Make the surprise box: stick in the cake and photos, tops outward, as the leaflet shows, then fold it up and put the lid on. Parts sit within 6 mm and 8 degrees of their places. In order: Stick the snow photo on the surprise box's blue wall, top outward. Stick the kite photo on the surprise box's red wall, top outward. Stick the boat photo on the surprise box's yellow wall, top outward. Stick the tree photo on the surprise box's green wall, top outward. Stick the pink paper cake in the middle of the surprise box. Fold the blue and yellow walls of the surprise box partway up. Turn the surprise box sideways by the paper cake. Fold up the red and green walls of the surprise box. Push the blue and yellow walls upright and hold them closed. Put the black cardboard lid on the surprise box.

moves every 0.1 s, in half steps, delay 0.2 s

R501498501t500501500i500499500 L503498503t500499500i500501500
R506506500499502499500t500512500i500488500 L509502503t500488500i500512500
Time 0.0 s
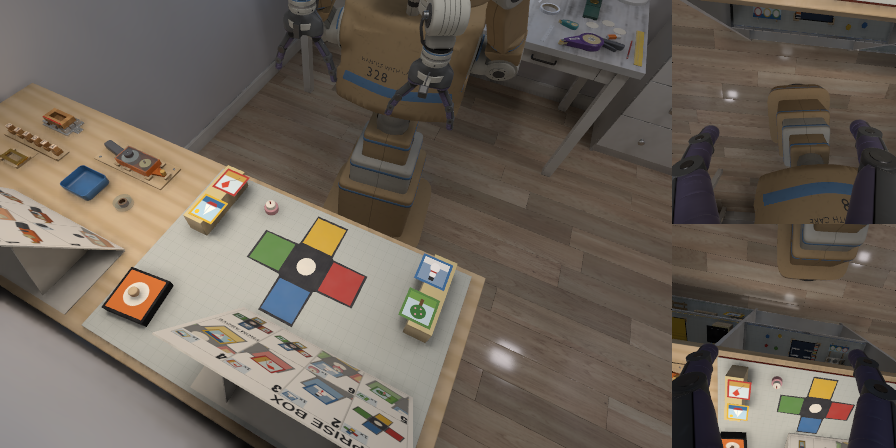C558 R486636448500600500594500466126t500426646i500574647e492581503 L554643414500600500406500534126t500575646i500426647e596587459

R514520494494504494500 L518510498i500512500
R527540484487506490500t500510499i500490499e388514503 L535520495t500490500i500511500
R541560473481510485500t500507499i500490499e367532502 L554532494t500493500i500511500
R556578462473512479500t500506500i500489500e365552486 L571542490500502500500t500494500i500511500e581498451
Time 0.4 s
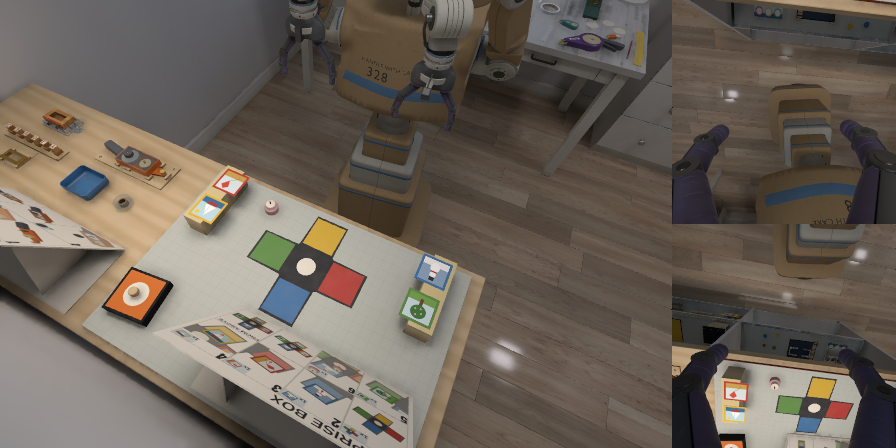C558 R489641446503600496593496464107t500438646i500561647e480583504 L558646413500600500406500534107t500562646i500438647e601586457

R569594455468516472500t500505500i500488500e374576467 L586550486t500495500i500511500e595506445
R576602451466518467500t500506500i500488500 L595556483500502500500t500494500i500511500
R581612448464518462500t500507500i500488500 L602562484t500493500i500511500
R578610451467516462500t500508500i500488500 L597560486500502500500t500492500i500511500e594530458
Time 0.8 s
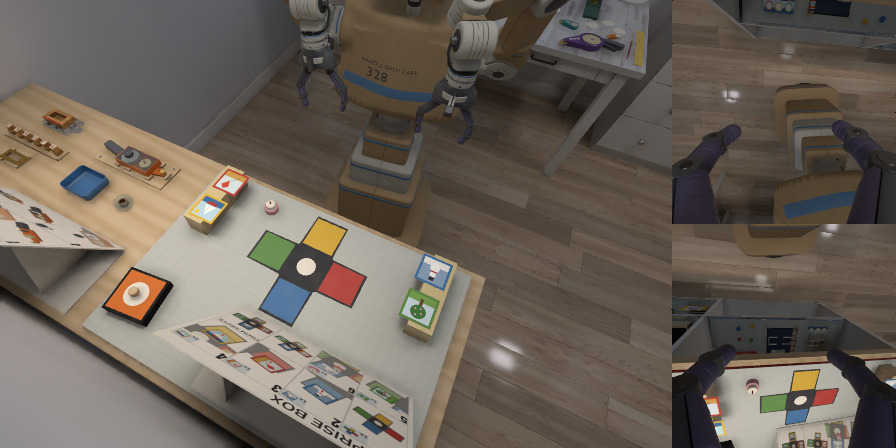C558 R500657437516596478588476458088t500444646i500549647e461591501 L572655410500600500406500535089t500556646i500450647e614585449

R579612454468516461500t500508500i500488500 L597558486t500492500i500511500
R572602458471514464500t500508500i500488500 L588552487499502499500t500492500i500512500
R563592464475512468500t500508500i500488500 L576546490t500492500i500512500
R546570472481508476500t500509500i500489500e494578458 L556534493t500493500i500513500
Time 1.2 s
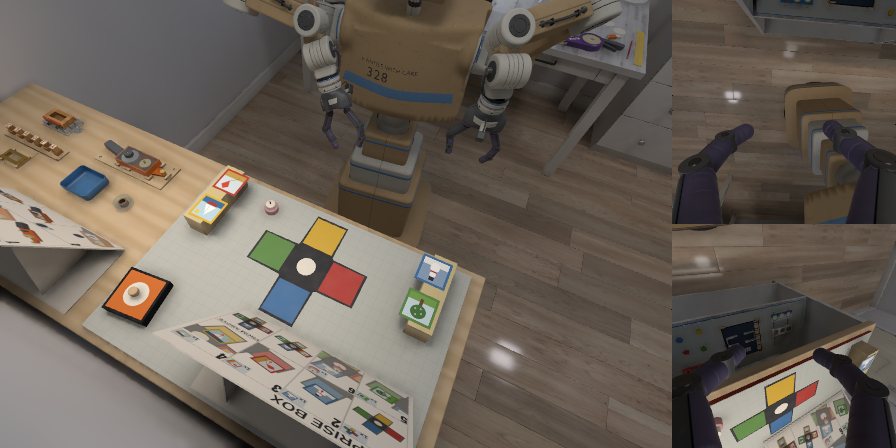C558 R518682424536579451570442458061t500456646i500533647e447615487 L594669406499600500407499536063t500545647i500465647e640592440

R531552483486504483500t500512500i500495500e497560472 L541524495t500489500i500506500
R517530491490502490500t500512500i500496500 L523512500t500488500i500506500
Rt500512500 Lt500487500
Rt500502499i500493498 L500496503t500497499i500507498
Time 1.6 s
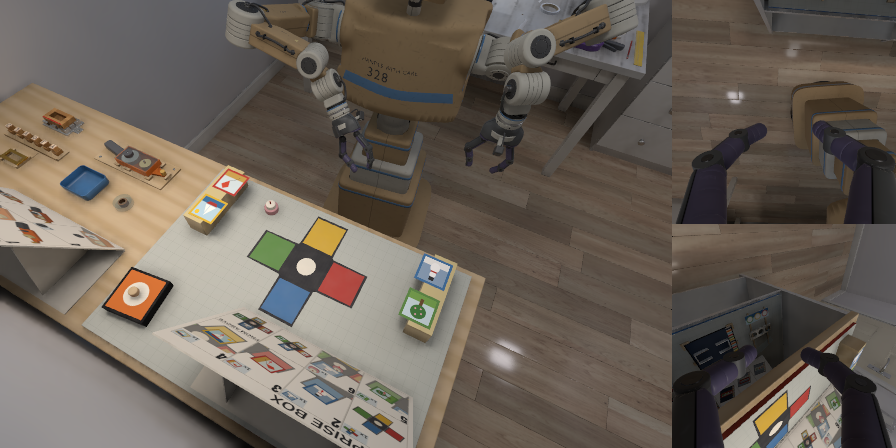C558 R525692419543569442561430462041t500467646i500524647e447625481 L603675404500600500407500536042t500534647i500475647e647595439

R500498503500500500500t500510497i500481494 Lt500489496i500518493
Rt500504499i500494499 Lt500496500i500499500
Rt500512497i500488496
Rt500499502i500511503 L500498503
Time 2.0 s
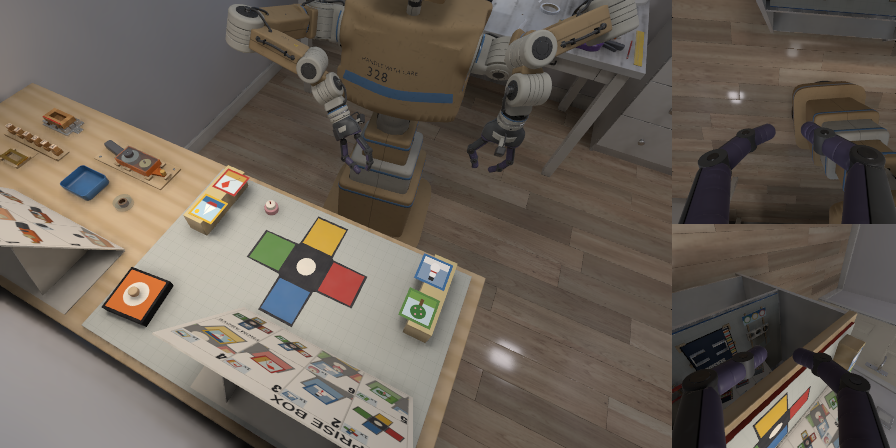C558 R526693419544568441560429462016t500479644i500511643e446627480 L604675404500600500407500537017t500521644i500487644e647595439

Rt500497502
R501496504 L500496506
hold
hold
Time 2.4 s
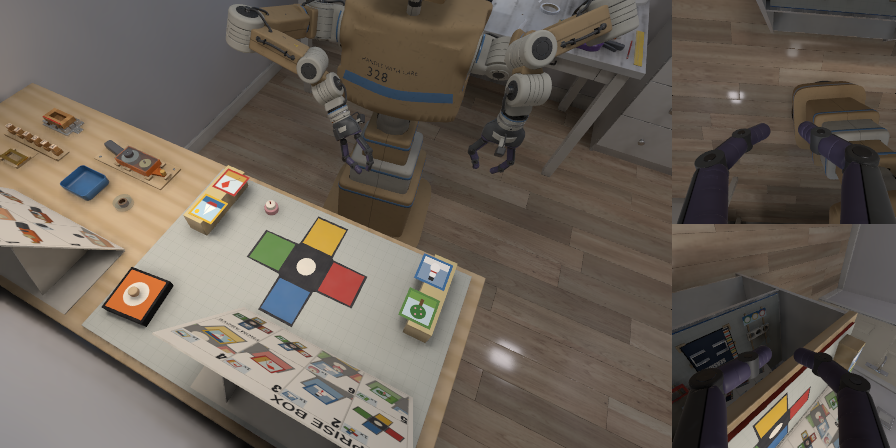C558 R526693419544568441560429462024t500479646i500519646e446627480 L604675404500600500407500536027t500522646i500478647e648595439

hold
hold
B504502501
B510505502
B517508503
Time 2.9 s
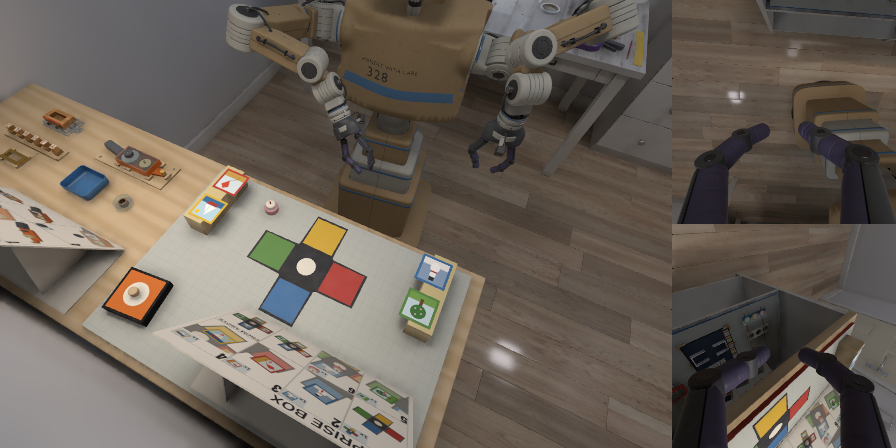C558 R526693419544568441560429462027t500478646i500522646e447627479 L604674404500600500407500536028t500522646i500478647e648595439

B523512504
R500498500 B529515505
B534518506
B538519507
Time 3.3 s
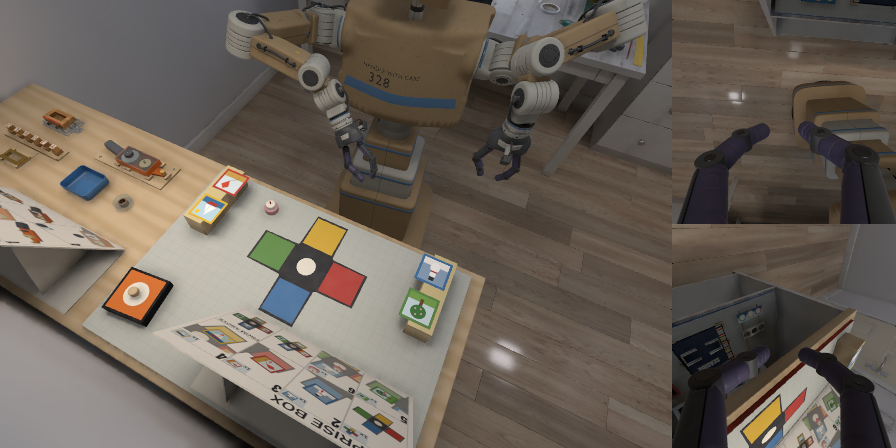C558 R528693408544568442560429463027t500478646i500522646e448627468 L606675394500600500406500535028t500522646i500478647e650595429

B542521508
B544522509
B546523509
B547524509
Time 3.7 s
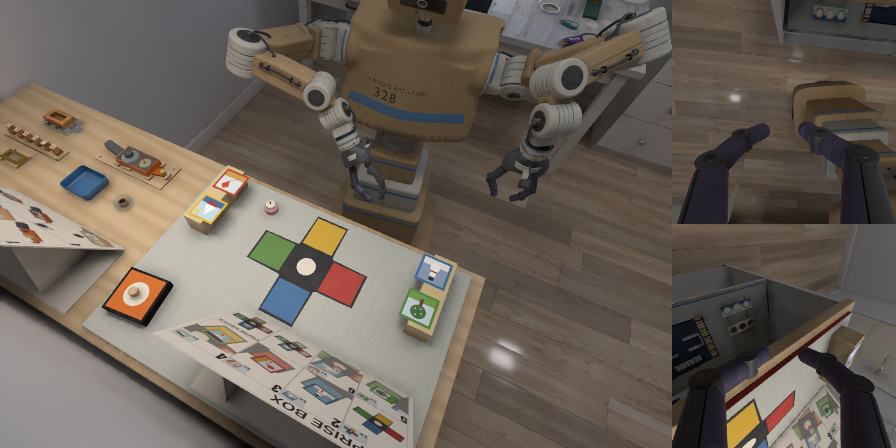C558 R533693388546568443561429464027t500478646i500522646e452627446 L612675376500600500406500533028t500522646i500478647e654595412

B545523508
B544522508
B541521508
B537519507
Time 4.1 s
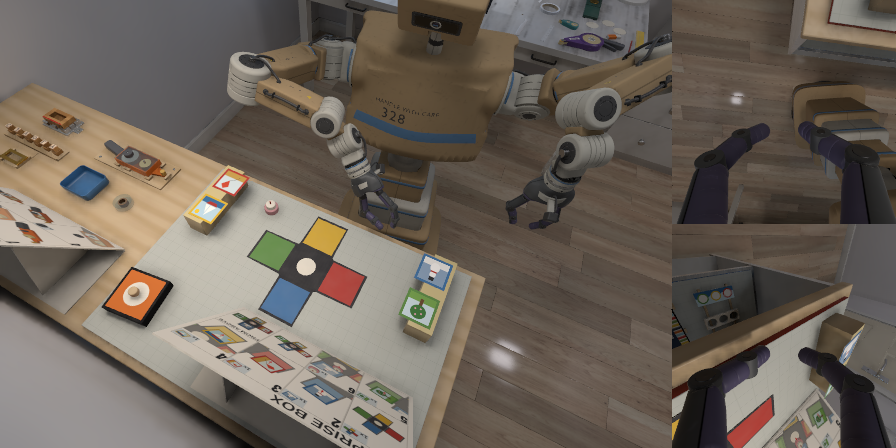C558 R539693366547568444562429466027t500478646i500522646e456627422 L618675356500600500405500531028t500522646i500478647e660595393

B533517506
L499496504 B529514505
B522511504
B515508503
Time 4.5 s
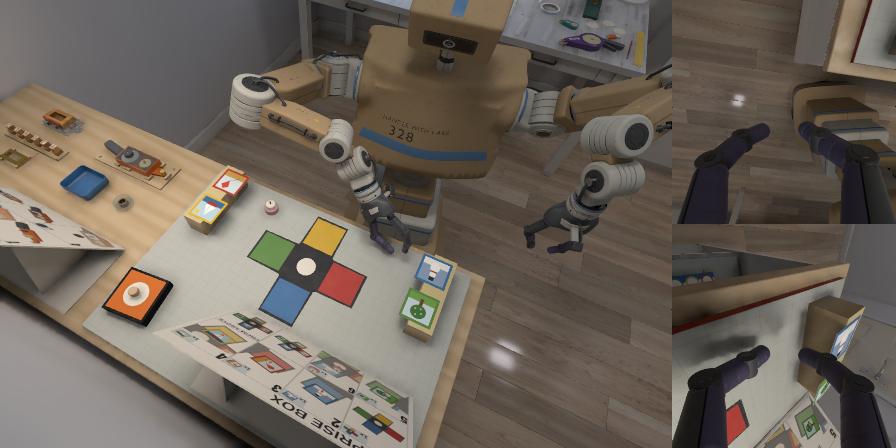C558 R544693349548568445563429467027t500478646i500522646e460627404 L623675341500600500404500529028t500522646i500478647e664595379

B509505502
hold
hold
hold
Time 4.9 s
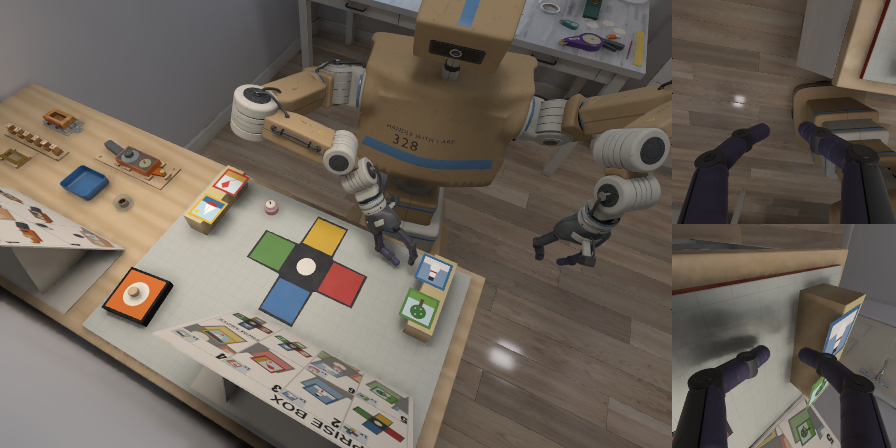C558 R546693344548568445563429467027t500478646i500522646e462627399 L625675337500600500404500528028t500522646i500478647e666595375

hold
hold
R500494503e497512497 L500494503
R500482503e490522496 L500482503e503500486
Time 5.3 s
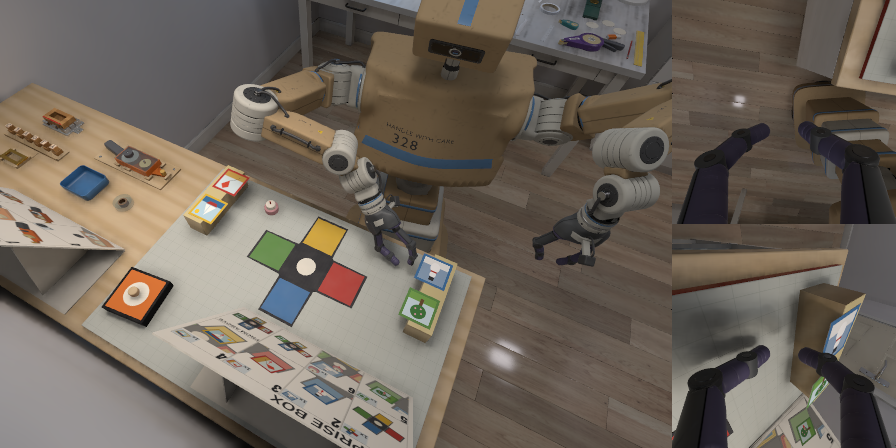C558 R546693345548568445563429467027t500478646i500522646e462627399 L625675337500600500404500529028t500522646i500478647e666595375

R500466503e489524495 L499464504e507494479
R499452501e493516496 L500452503e505484477
R499440501e496506496 L500442503e501476482
R500446503e500500497 L500446503e498474484
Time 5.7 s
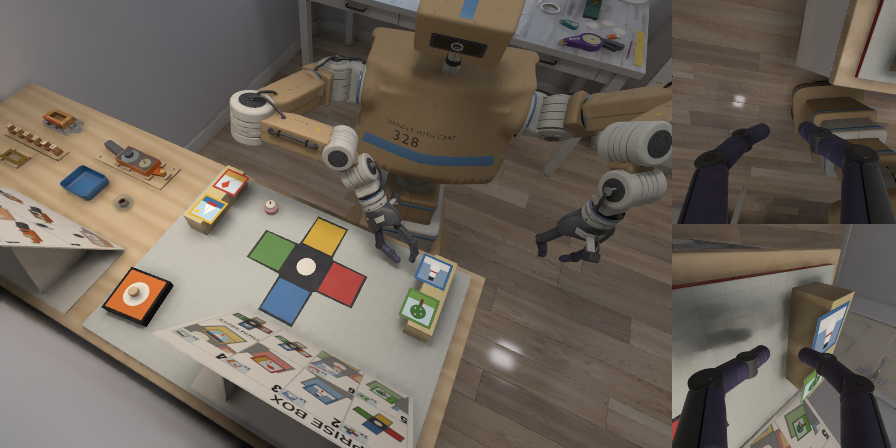C558 R546688345549568445563429467027t500478646i500522646e460630398 L625670337500600500404500529028t500522646i500478647e667595373

R500452503e503494497 L499452501e496468490
R500458503e503492497 L499458501e494464494
R500460503e504494499 L500460503e494462497
R500460503e506498497 L500460503e494462497
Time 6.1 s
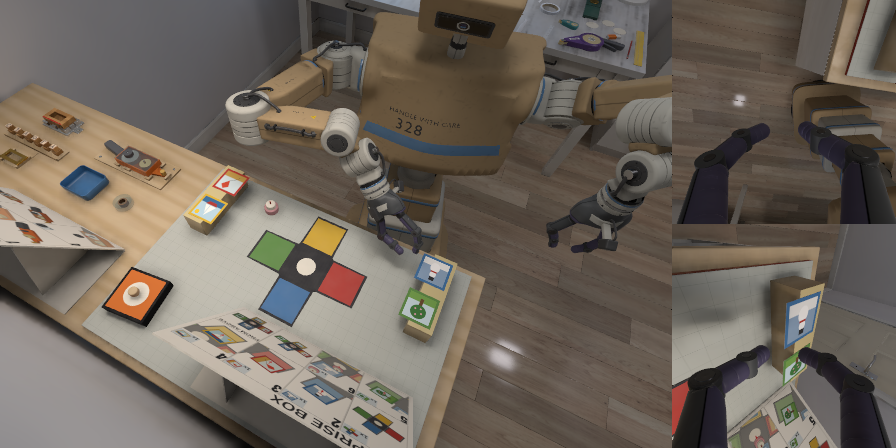C558 R546677345548568445563429467027t500478646i500522646e460629398 L625658337500600500404500528028t500522646i500478647e667587371

R500468503e507504498 L499468501e497464494
Re506516500 L499482501e498478493
R499496501
hold
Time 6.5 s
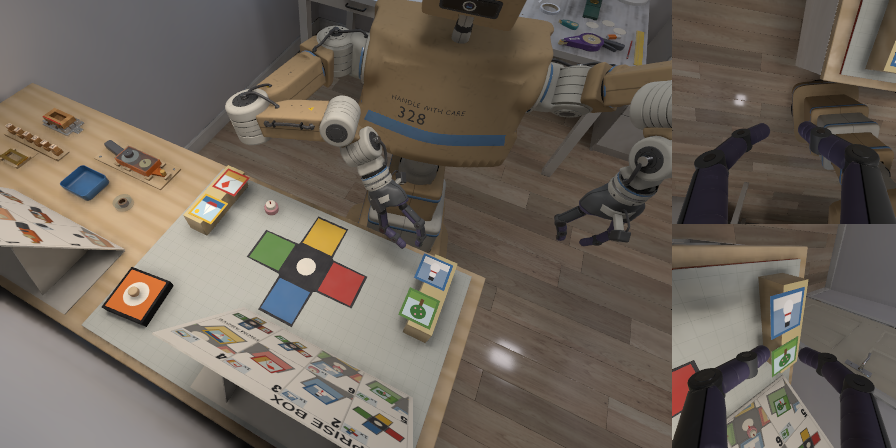C558 R546671345548568445563429467027t500478646i500522646e461630398 L625652337500600500404500529028t500522646i500478647e667580370

hold
hold
R501514501
R503532497500498500500
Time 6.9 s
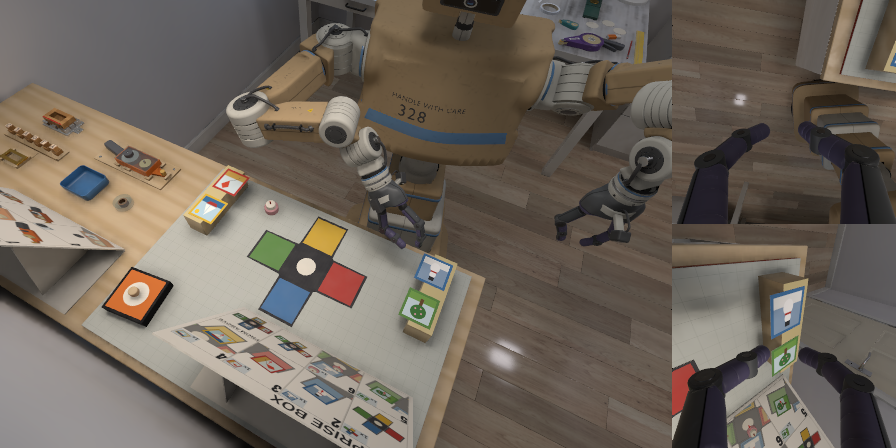C558 R546671345548568445563429467027t500478646i500522646e461630397 L625652337500600500404500529028t500522646i500478647e667580370

R511542494
R521542490
R535542487
R542540482
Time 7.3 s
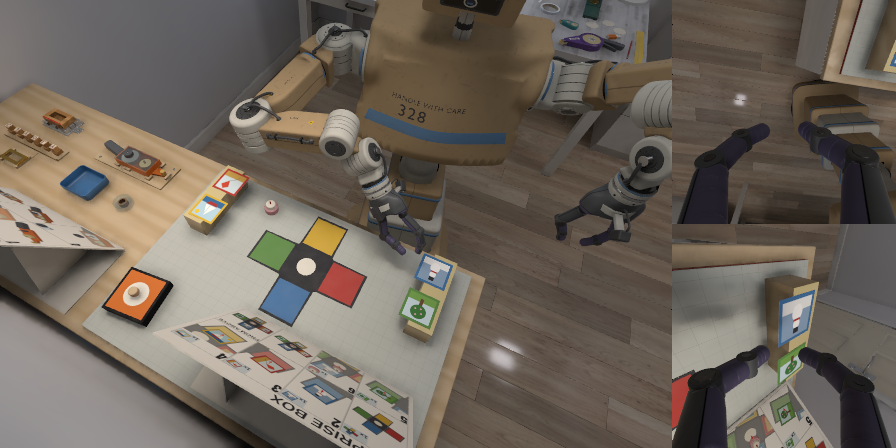C558 R548679343549569446563430468027t500478646i500522646e463637397 L625652337500600500404500529028t500522646i500478647e667580370

R538530484
R528522488t500505500i500496500
R515508496
R507500501t500505500i500496500
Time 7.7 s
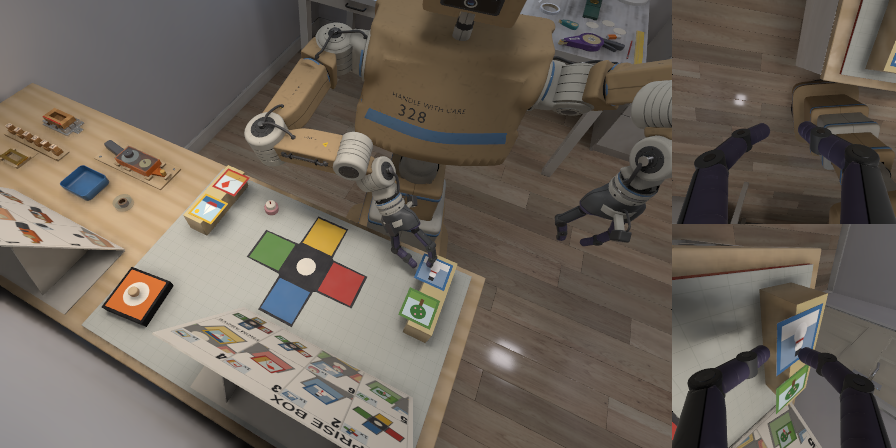C558 R555686339549569446563430468027t500478646i500522646e469642394 L625652337500600500404500529028t500522646i500478647e667580370

R501494501t500505500i500496500
R500492500t500505500i500496500
Rt500505500i500496500
Rt500505500i500496500 L499498504
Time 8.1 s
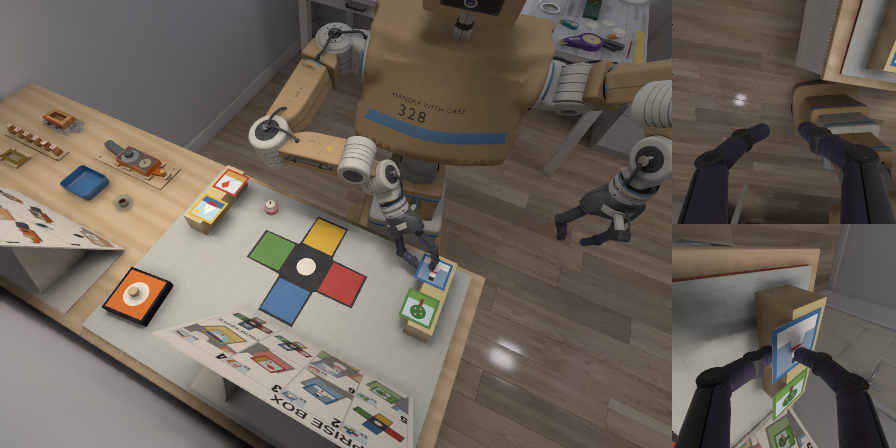C558 R557687338549568446563429468014t500486646i500516646e471643393 L625652337500600500404500529028t500522646i500478647e667580370

Rt500505500i500496500
Rt500505500i500496500
Rt500505500i500496500
R500494503i500496500
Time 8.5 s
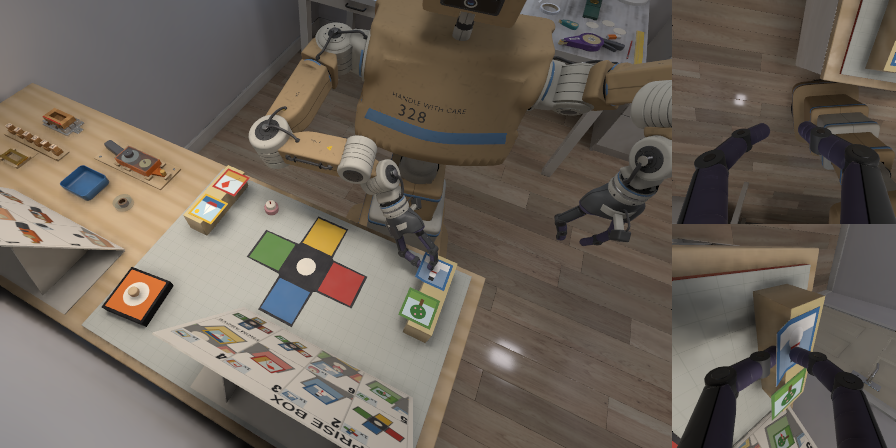C558 R557687338549568446563429468003t500492646i500512646e471643393 L625652337500600500404500529028t500522646i500478647e667580370

R506480500i500495500
R510464498i500499499
R513452496t500505498i500495498
R511448497t500507496i500491495
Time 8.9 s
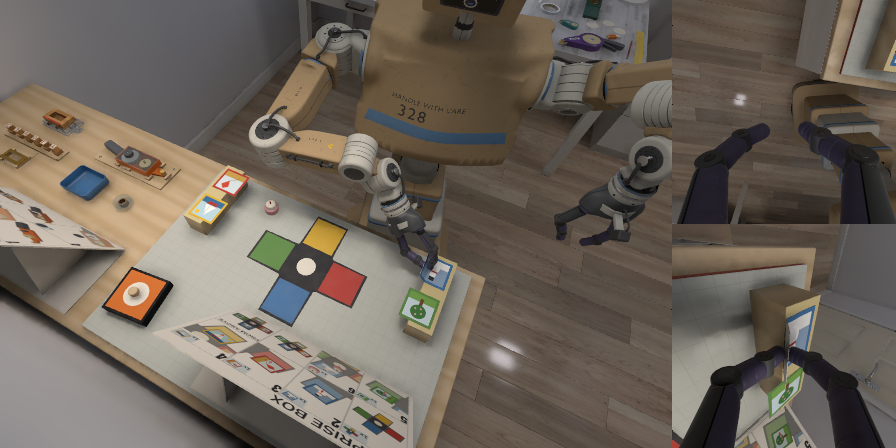C558 R558683338549568446563429468000t500494647i500509647e472640392 L625652337500600500404500529028t500522646i500478647e667580370

R500446503i500491496
R486446509t500506497i500490496
R472456515
R462466519
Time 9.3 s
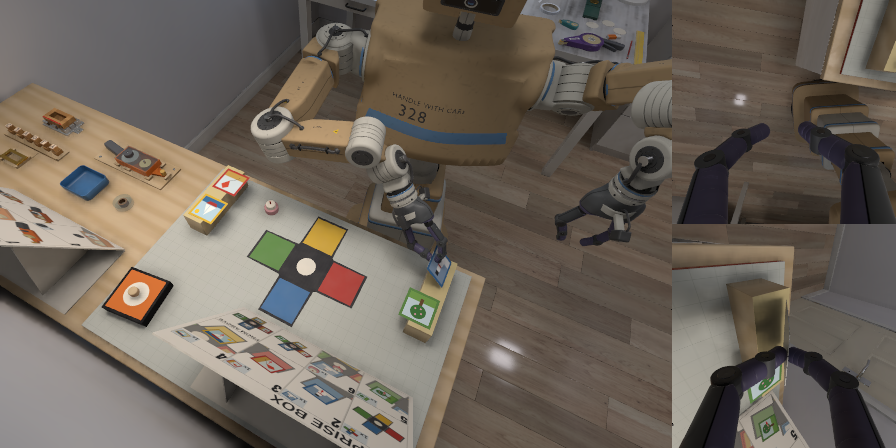C558 R558673338549568446563429468000t500495645i500509646e473633390 L625652337500600500404500529028t500522646i500478647e667580370

R449484515501500501500
R436496508501500504500
R415506496504500510500
R398512485507500513500
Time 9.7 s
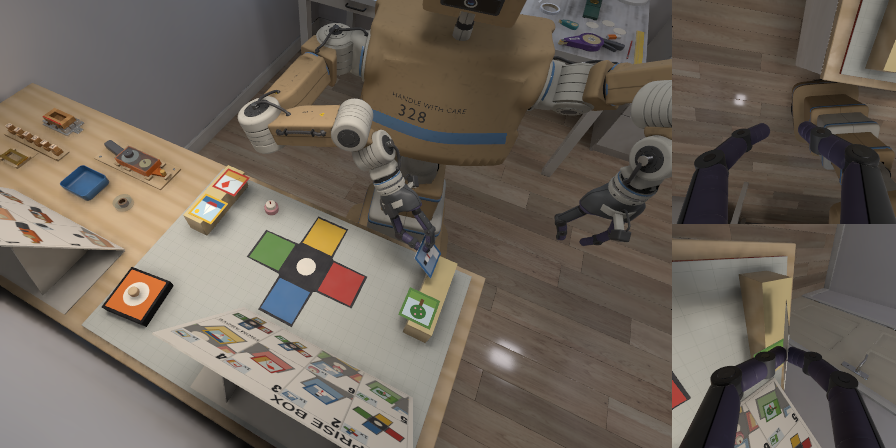C558 R548669340548569446564430467000t500495645i500508646e465630395 L625652337500600500404500529028t500522646i500478647e667580370

R382516475507500515500e448484539
R368518467509500520500e458482535
R362518461510500521500e471484527
R365520458510500521500e483484517
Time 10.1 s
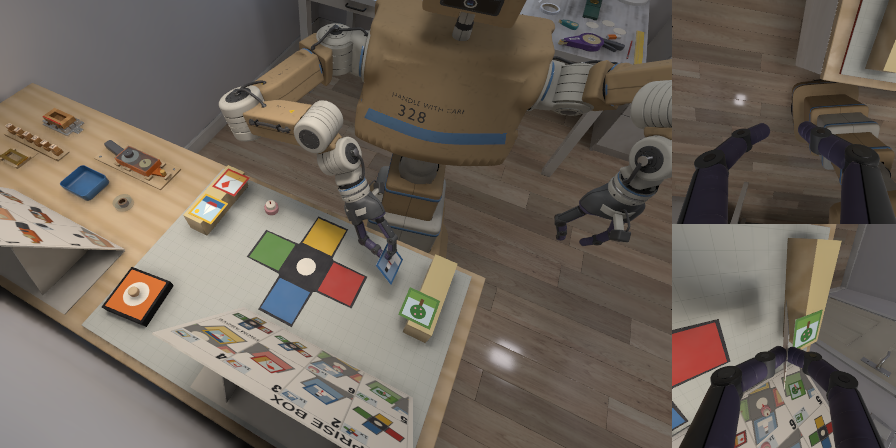C558 R524673335540577450571440464000t500495645i500508646e455628403 L625652337500600500404500528028t500522646i500478647e667580370

R366522457510502521500
R379520461509502520500e504474496
R395512465507500518500e513462490
R408512469506500517500
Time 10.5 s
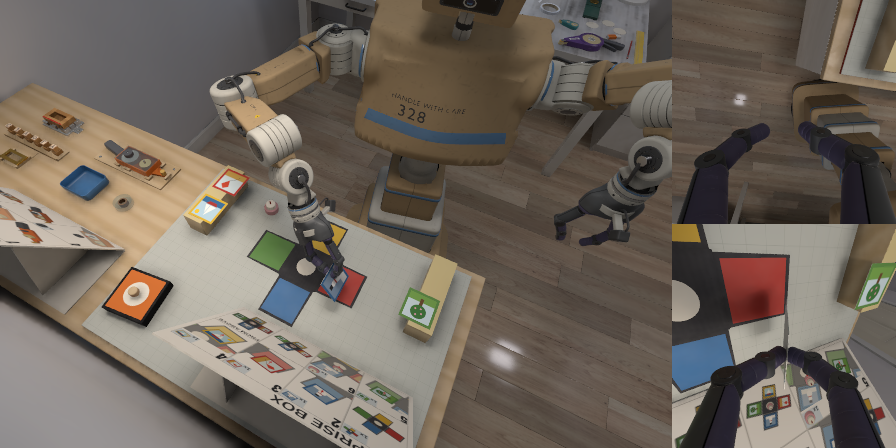C558 R496678327529585457578453460000t500495645i500508646e453624405 L625652337500600500404500529028t500522646i500478647e667580370

R435506476504502513500
R460504486502502510500
R482500493
R494498500500500503500
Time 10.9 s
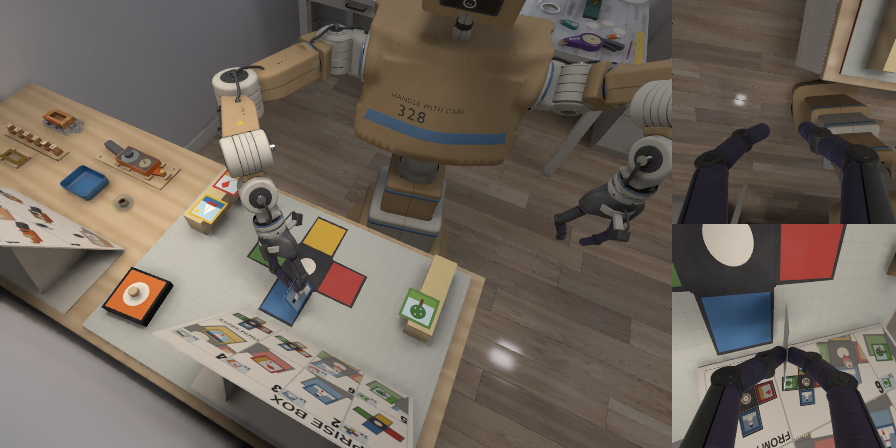C558 R480680322522589460582461458000t500495645i500508646e455619403 L625652337500600500404500529028t500522646i500478647e667580370

hold
hold
hold
hold
R503498503
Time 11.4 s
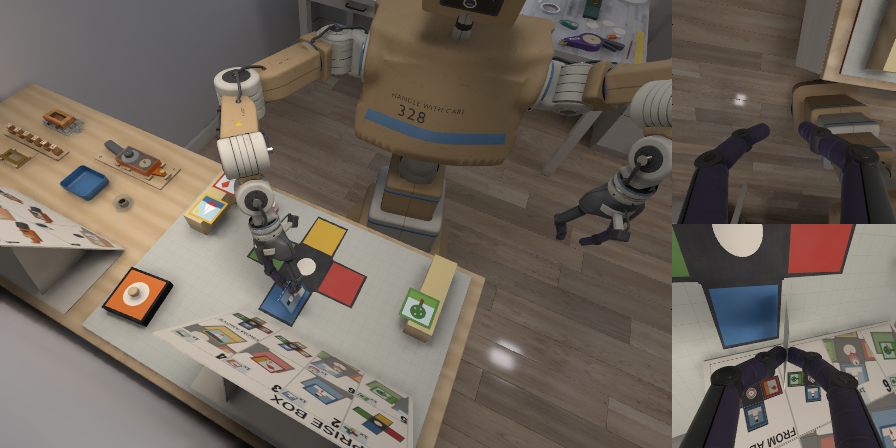C558 R479680321521589460582462458000t500495645i500508646e456619402 L625652337500600500404500529028t500522646i500478647e667580370

hold
R503498503
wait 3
R499510504
R494526506501500499500
R492538509
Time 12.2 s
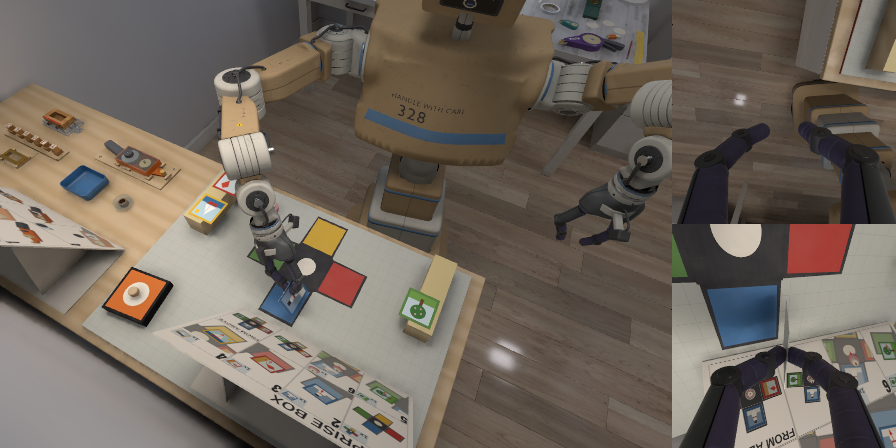C558 R480681321521589460582462458000t500495645i500508646e456620402 L625652337500600500404500529028t500522646i500478647e667580370

R489540511503500500500
R487532510
R487522510501500501500
R487516510501500504500
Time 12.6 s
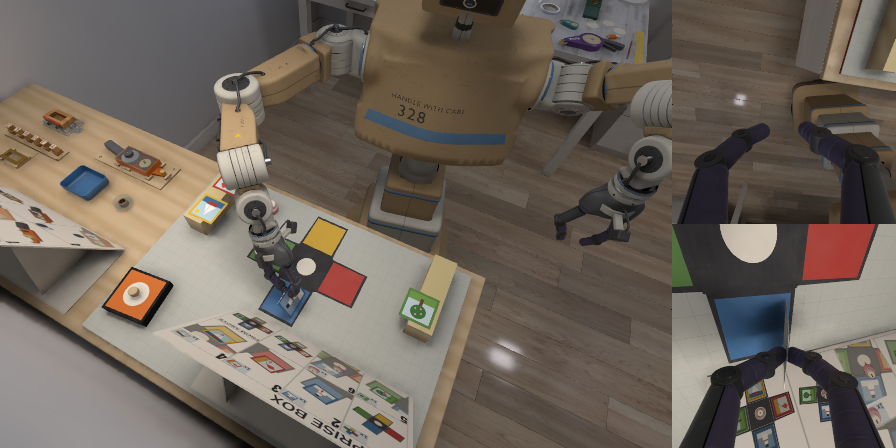C558 R477689323521590462582463457000t500495646i500508646e455624403 L625652337500600500404500529028t500522646i500478647e667580370

R487514510503500506500
R487516510503500508500
R487518510504500510500
R489518509507500513500
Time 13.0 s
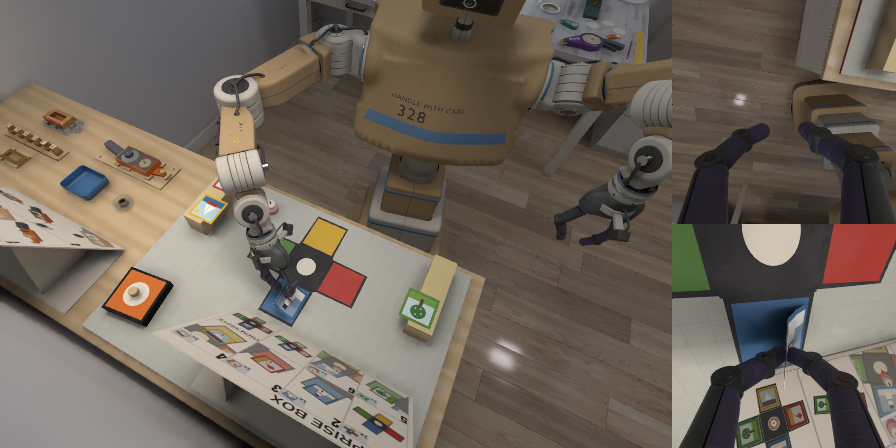C558 R474693324518591464584467457000t500495646i500508646e454625403 L625652337500600500404500529028t500522646i500478647e667580370

R490516507507500515500t500505498i500493497
R496512504509500520500t500502499i500498499
R500510503510500524500t500499500i500501500
R503510503513500527500t500497500i500503500
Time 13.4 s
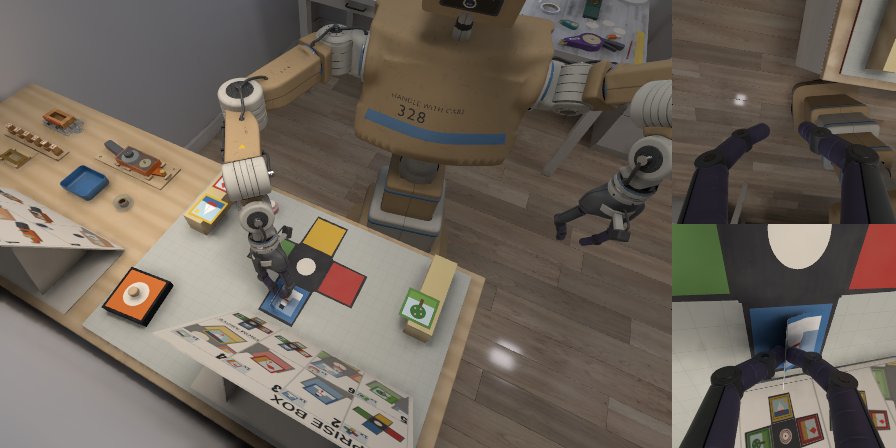C558 R472697326508595469587478455000t500495646i500508646e458625400 L625652337500600500404500529028t500522646i500478647e667580370

R503508503513500530500t500495500i500505500
R503504503513500527500t500491500i500508501e569486464
R499504504510500521500t500489500i500511502
R494504506506500514500t500488500i500513502e537490482
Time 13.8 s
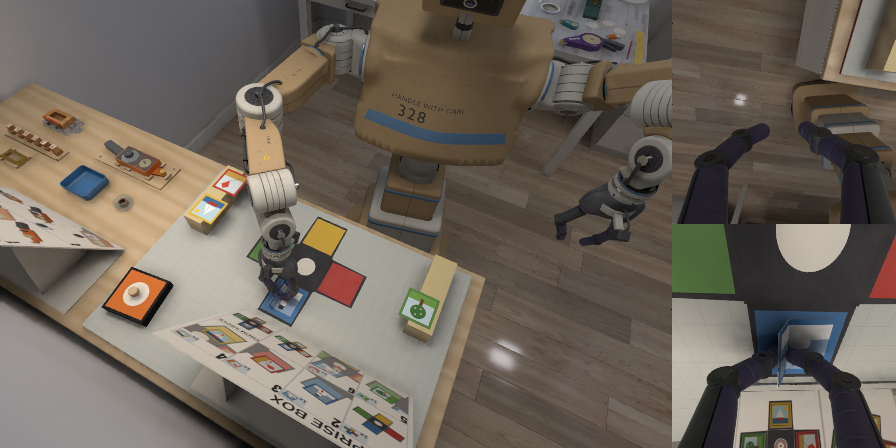C558 R472699325490597478589499455003t500490646i500510645e469622392 L625652337500600500404500529028t500522646i500478647e667580370

R492502509504500507500t500487500i500518503e521492490
R492502509503500503500t500487500i500521504e511492494
R492502509t500488500i500523505
R492500509t500489500i500525506
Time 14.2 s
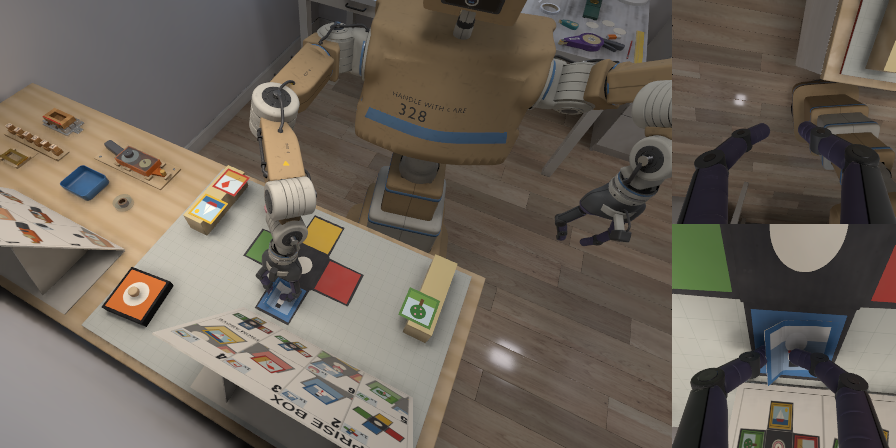C558 R471700326484597481589506455017t500480645i500513642e473620390 L625653337500600500404500529028t500522646i500478647e668579370

R490500510t500489500i500528505
R496504507500500500500t500500501i500514504
R497504506t500504500i500500501e504496499
R497504506t500508499i500491499
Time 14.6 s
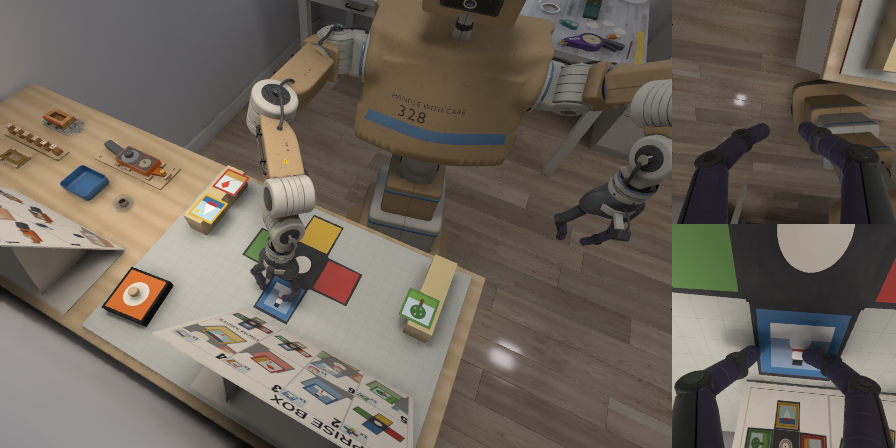C558 R469699327483597481589507454043t500468645i500528645e472619391 L625652337500600500404500529028t500522646i500478647e667580370

R493506507i500491499
R492504509t500502500i500495500
R492500509t500496501i500504502
R494486509501500501500t500494501i500509502
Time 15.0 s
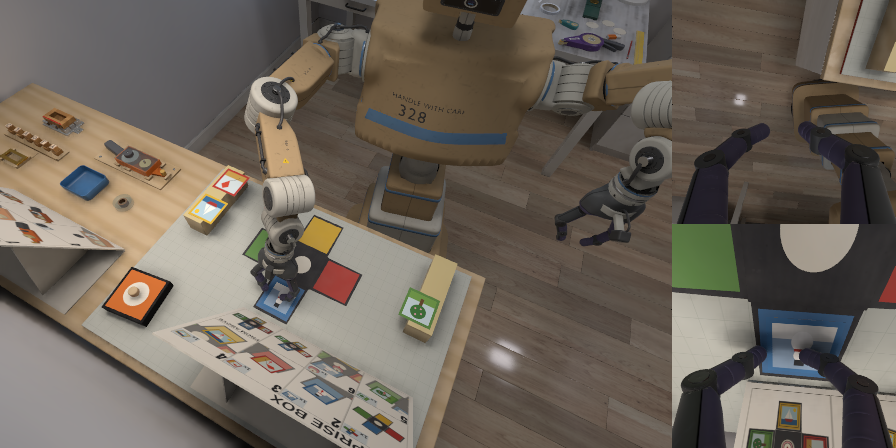C558 R469699327483597481589507455030t500475645i500521644e472618391 L625653337500600500404500529028t500522646i500478647e667580370

R499474507t500503501i500501502e515480496
R511478505499500499500t500504500i500495500e504478501
R518490507496500493500t500507499i500489498
R521500510496500490500t500501500i500498500
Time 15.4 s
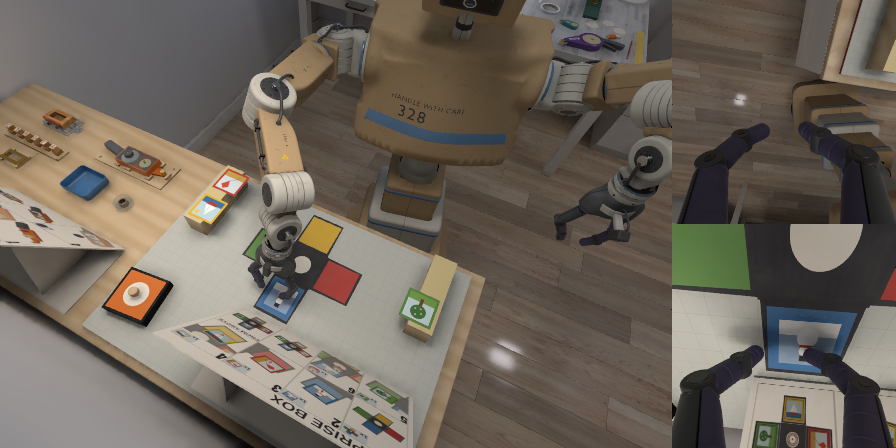C558 R469696328483597482589507455033t500475646i500525646e472614392 L625652337500600500404500529028t500522646i500478647e667580370

R520504508496500490500t500504499i500496499
R513514507t500499501i500503501
R507522504t500499501i500503501
R501518504499500499500
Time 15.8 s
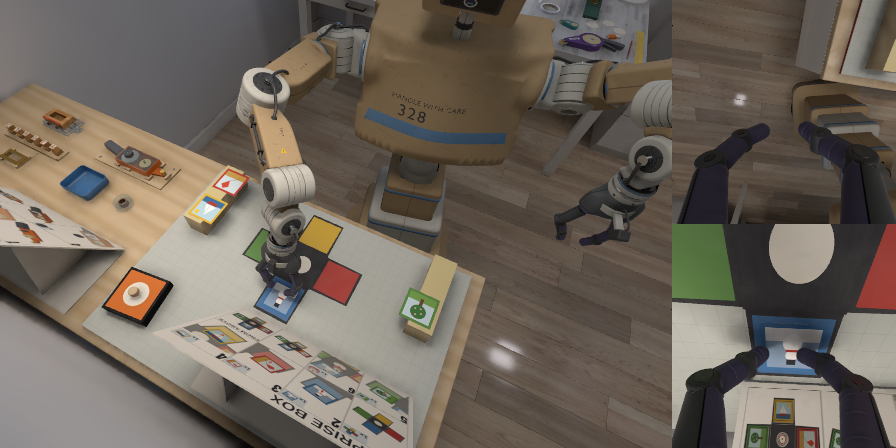C558 R473698329488597479589501454025t500478645i500520646e468615394 L625652337500600500404500529028t500522646i500478647e668580370

R500504503
R499496499
R500488492i500502501
R501488473
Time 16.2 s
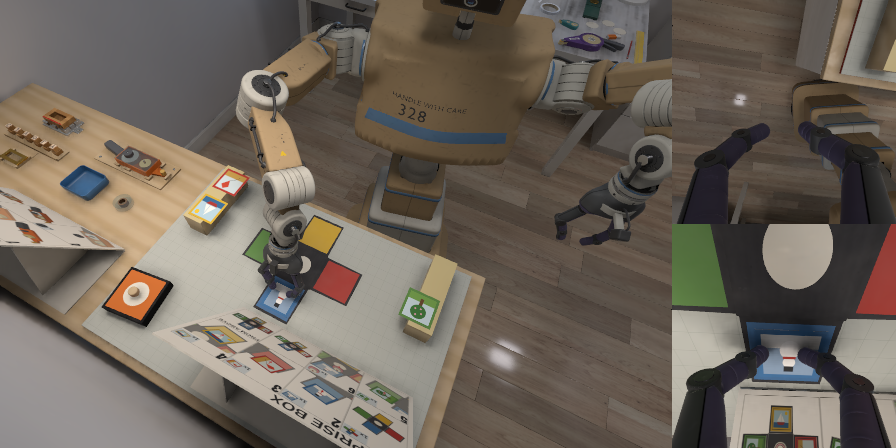C558 R473699328489597478589500454029t500476646i500522646e468616393 L625652337500600500404500529028t500522646i500478647e667580370

R504492462
R504504473
R503512491
R500512503
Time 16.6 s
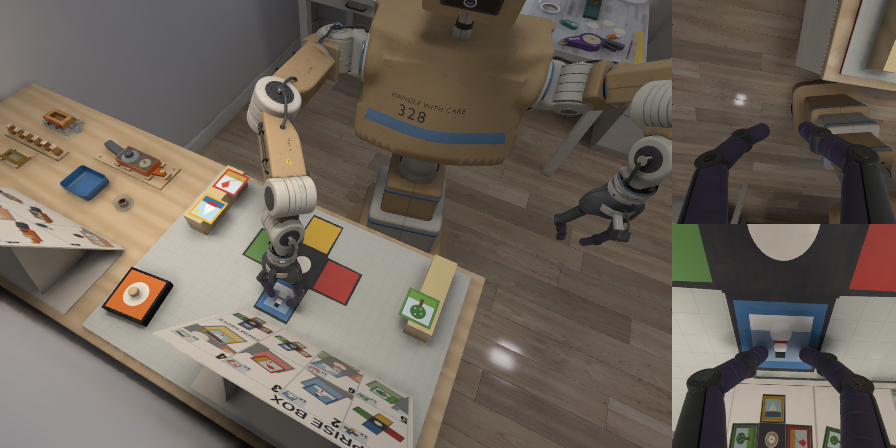C558 R473698322489597479589500454030t500476646i500523647e476617389 L625652337500600500404500529028t500522646i500478647e667580370

R499504504
R497492509
R499478513t500501500
R499464516
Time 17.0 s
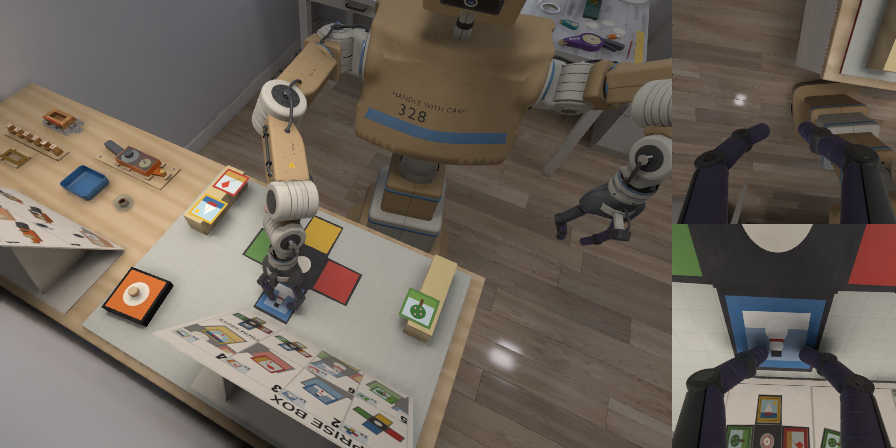C558 R474699322489597478589500454030t500476646i500523647e476618389 L625652337500600500404500529028t500522646i500478647e667580370

R499462516
R499476513
hold
hold
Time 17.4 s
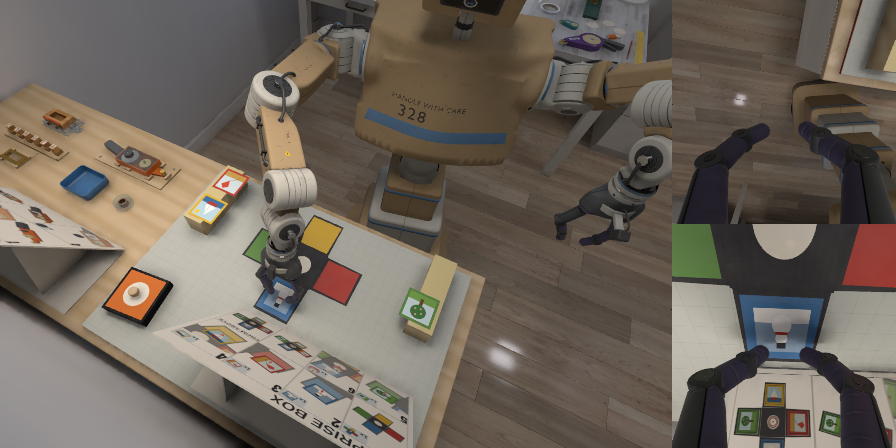C558 R473693324489597478589500454030t500477646i500523647e473614391 L625652337500600500404500529028t500522646i500478647e668580370

R500496503
R500490503i500499500 L497498503
R500458503 L487500504500498503500e493498499
R500426506500498500500e517456503 L473504505500498508500e493494502
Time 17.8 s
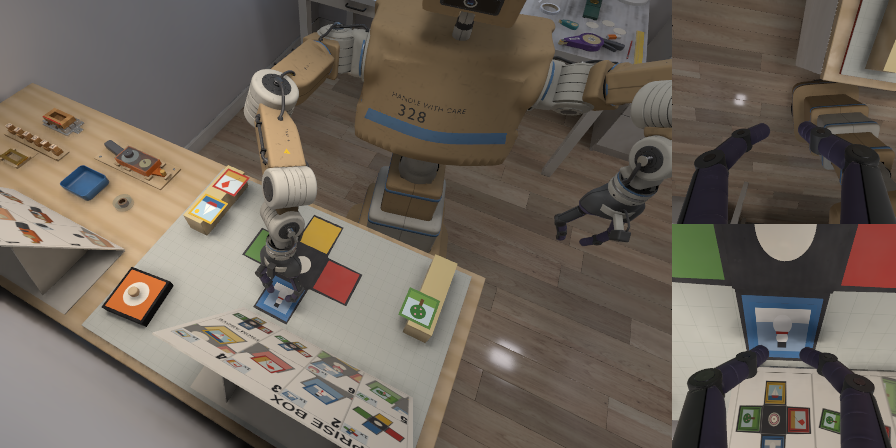C558 R473692324489597478589500454030t500477646i500523647e473613391 L625652337500600500404500529028t500522646i500478647e667580370

R502416518503490500500e513442510 L452508506500496517500e496500499
R503418531506476503500e506436520 L431514508500494523500e498514487
R504426557511454505500e489432534 L411520508500490528500e498528473
R507428582517432508500e478424548 L394524509503488534500e499538466
